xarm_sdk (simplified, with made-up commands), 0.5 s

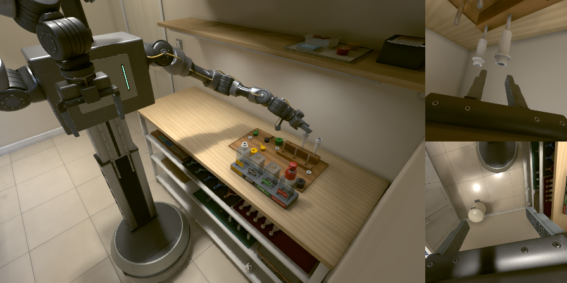R 374 -103 510, 0 0 -100, 0 100 0, 110. L 571 758 189, 58 58 -58, -71 71 0, 36. Base. Camera 947 -195 819, -60 51 -61, 66 75 -2
right.set_servo_cartesian([374.1, -103.1, 509.8, 180.0, -0.1, 180.0])
right.set_gripper_position(850)
left.set_servo_cartesian([571.3, 757.7, 189.3, -180.0, 54.6, -135.1])
left.set_gripper_position(281)
base.move(0.0, 0.0, 0.0)

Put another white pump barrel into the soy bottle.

right.set_servo_cartesian([373.2, -103.0, 510.2, 180.0, 0.0, 180.0])
left.set_servo_cartesian([568.5, 759.8, 163.3, -180.0, 54.7, -135.0])
base.move(0.1, 0.0, 0.0)
